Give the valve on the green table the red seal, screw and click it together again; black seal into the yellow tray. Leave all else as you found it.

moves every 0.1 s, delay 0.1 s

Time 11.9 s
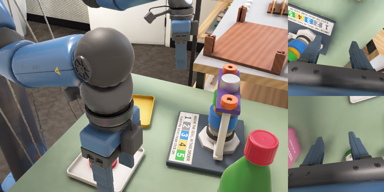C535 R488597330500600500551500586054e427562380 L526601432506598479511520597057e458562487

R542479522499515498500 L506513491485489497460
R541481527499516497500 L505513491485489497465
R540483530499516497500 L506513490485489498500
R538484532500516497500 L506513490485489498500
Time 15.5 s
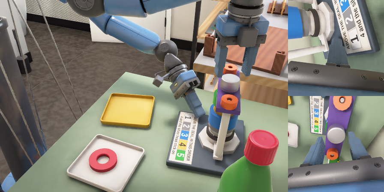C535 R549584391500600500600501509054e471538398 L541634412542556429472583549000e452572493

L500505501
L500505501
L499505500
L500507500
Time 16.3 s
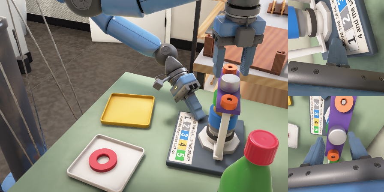C535 R548584392501600500600499509054e470539398 L541636413543554428472584547000e454571492

hold
hold
hold
R504502498
R505503498
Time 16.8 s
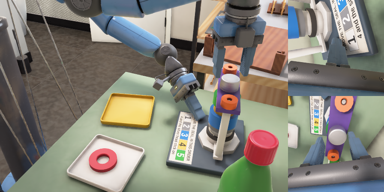C535 R548584392501600500600499509054e470539398 L541636413543554428473584547000e454571492

R505503498
hold
hold
R503510499
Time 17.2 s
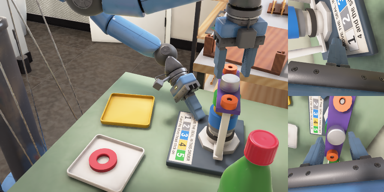C535 R549584391501600500600499509054e471538398 L541636413543554428472584547000e454571492

R503518499
R502520499
R503518499
R503512499
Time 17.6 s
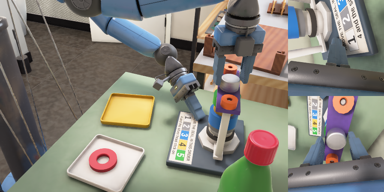C535 R549590391501600500600499509054e470539398 L541636413543554428472584547000e454571492

hold
hold
R502501499500500500460
R503502498500500501460
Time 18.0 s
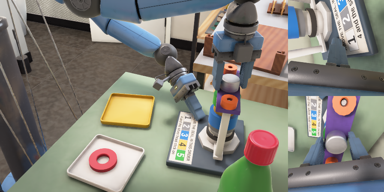C535 R549592391501600500600499509054e470539398 L541636413543554428472584547000e454571492

R503502498501500501460
R503501499501500500460
R502502499500500500490
R502502499500500500490
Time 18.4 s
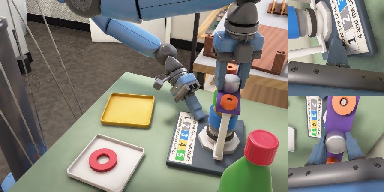C535 R549592391500600500600500509042e470539398 L541636413543554428472584547000e454571492

R502501499500500500490
R502497499
R502493499
R502489499
R502485499
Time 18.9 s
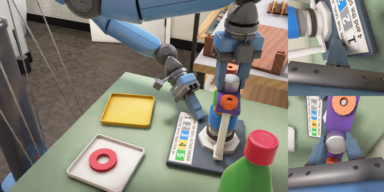C535 R549592391500600500600500509042e470539398 L541636413543554428472584547000e453571492

R502480499
R501489499
R503498499
hold
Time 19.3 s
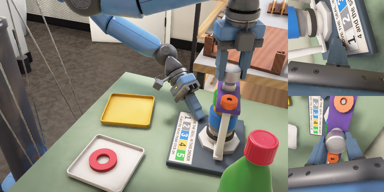C535 R549586391501600500600499509042e470538398 L541636413543554428472584547000e454571492

R503502499
hold
hold
hold
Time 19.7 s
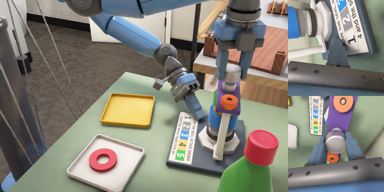C535 R549586391501600500600499509042e470538398 L541636413543554428473584547000e454571492

hold
R503503498
hold
R503502499
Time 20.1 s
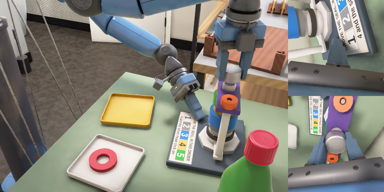C535 R549586391501600500600499509042e470538398 L541636413543554428472584547000e454571492

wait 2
R501492516500507500500
R498483532500514500500
R489486538500516500500
R479494535501517499500
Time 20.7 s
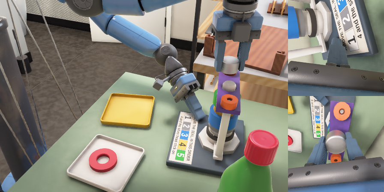C535 R547581401501600500600499495042e468542404 L541636413543554428472584547000e454571492

R472508520501517496500
R469521505501516495500
R468531494502516499500
R468536488502517503500
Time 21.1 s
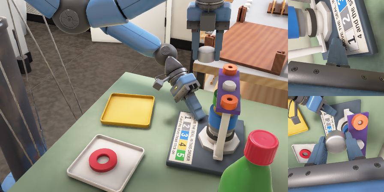C535 R533585408508600500595493470042e453557406 L541636413543554428473584547000e454571492

R470538485501517505500
R473538484500517506500
R476539483500517504500
R477542482500517502500
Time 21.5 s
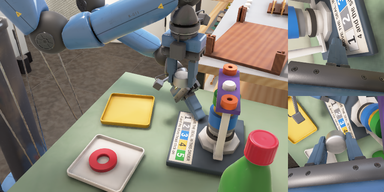C535 R519601402501600500584499446042e441565403 L541636413543554428472584547000e454571492

R478545482500517501500
R481546483500518500500
R484547485500518500500
R488547487500517500500
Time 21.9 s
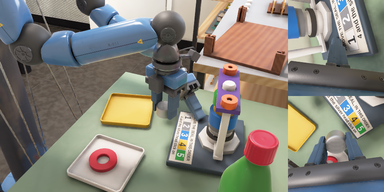C535 R510618395500600500569500427042e432569402 L541636413543554428472584547000e454571492

R492544491500515500500
R497537494500513500500
R500528497500508500500
R502518499500502500515
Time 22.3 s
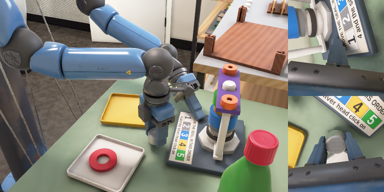C535 R505637391500600500550500413042e427571401 L541636413543554428472584547000e454571492

R502509499
hold
hold
hold
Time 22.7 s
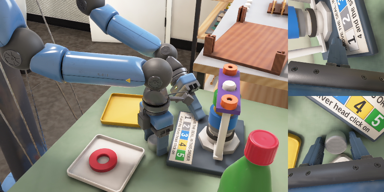C535 R505642391500600500548500412057e428571401 L541636413543554428472584547000e454571492

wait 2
R502501500
hold
R502501500
hold
R502501499
hold
R502498499
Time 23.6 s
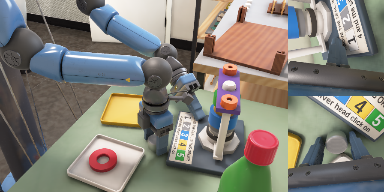C535 R505641391500600500548500412057e427571401 L541636413543554428472584547000e454571492

R502484499
R503469500500500500488
R507461503500502500500
R512458507500504501500
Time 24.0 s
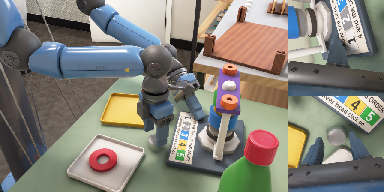C535 R506629392501600500547500412053e427571401 L541636413543554428473584547000e454571492

R518457512500505501500
R522459515500504501500
R525461517500504501500
R527463518501505501500
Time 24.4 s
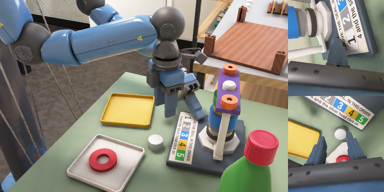C535 R514610399500600499541499409045e436567403 L541636413543554428472584547000e454571492

R529465518501505501500
R530466518500504500500
R533467518500504498500
R535468518501504497500
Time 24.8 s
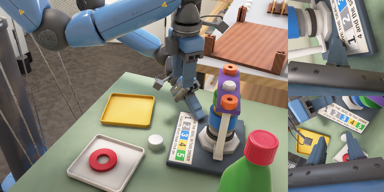C535 R524595406501600500535499406045e447562405 L541636413543554428472584547000e454571492

R537470516501505499500
R539474513500505502500
R543482507500504503500
R545492499500504502500
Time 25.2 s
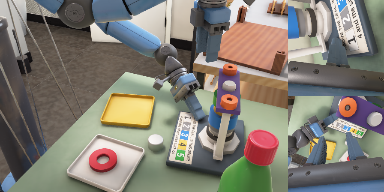C535 R540582414501600500528500404045e462549408 L541636413543554428472584547000e454571492

R536507488500504500500
R524519480500503499500
R513517484501502500500
hold
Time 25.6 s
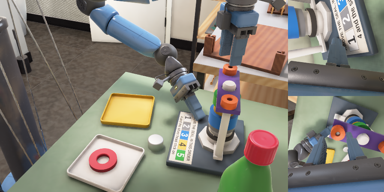C535 R553585409500600500523500403045e474534407 L541636413543554428472584547000e454571492

hold
hold
hold
hold
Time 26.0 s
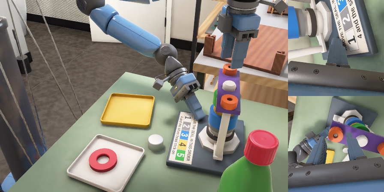C535 R553586409500600500523500403045e475533406 L541636413543554428472584547000e454571492

R504503498500500500500
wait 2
R503502499
hold
R503504499
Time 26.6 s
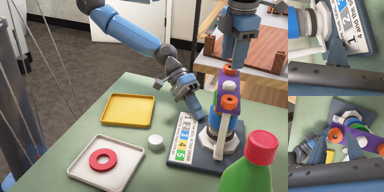C535 R554586408500600500523500403045e475532406 L541636413543554428472584547000e454571492

R503515499
R502525500
R502519500
hold
